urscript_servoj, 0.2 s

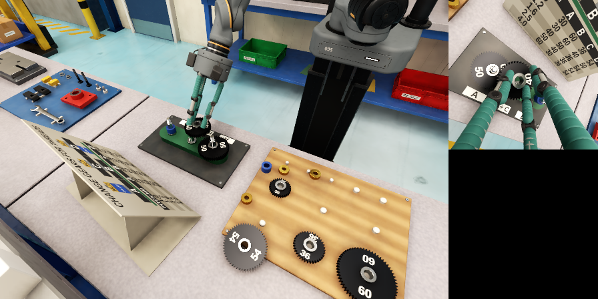R joints -25 81 44 106 71 31 -40, 579 -256 971, 57 -5 -82, 82 -7 57, 37. Torso joints 841. Base. Camera 947 140 1436, -52 -41 -75, -58 81 -5
servoj([-0.4374, 1.4091, 0.7697, 1.8567, 1.2337, 0.5373, -0.7006])
rq_move(180)
set_torso([0.841])
set_base([0.000, 0.000, 0.0000])

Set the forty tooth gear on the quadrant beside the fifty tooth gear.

servoj([-0.4027, 1.3849, 0.7965, 1.8103, 1.2852, 0.4820, -0.6242])
rq_move(194)
